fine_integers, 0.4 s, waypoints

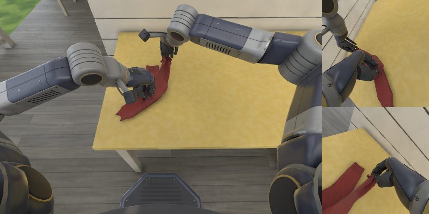R 605 -20 897, 4 1 -100, 98 18 4, 0, tips 12 55 117, 23 53 124, 4 61 127, -12 51 121, -28 54 109. L 408 54 894, 2 -2 -100, -67 74 -3, 0, tips 16 -47 121, 22 -59 126, 4 -55 125, -13 -50 122, -27 -52 110. Base. Head 0 58. Camera 103 1 1312, 53 0 -85, 0 -100 0
60497,-2023,89712,19972,23940,416,0,1157,5532,11675,2343,5309,12417,439,6054,12658,-1218,5115,12145,-2775,5352,10930,40793,5407,89437,-11325,29164,-465,0,1561,-4681,12114,2216,-5872,12614,436,-5537,12453,-1278,-4994,12180,-2743,-5208,10959,0,0,0,0,10117

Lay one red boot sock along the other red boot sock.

59806,871,89743,19968,23945,440,0,1965,7664,10276,1898,3362,11410,498,4450,11858,-1218,5105,12144,-2769,5347,10931,40119,8242,89511,-11081,29310,-413,0,2120,-7866,10084,1923,-3291,11368,493,-4473,11903,-1276,-5065,12175,-2744,-5290,10959,3,2,0,-22,10112
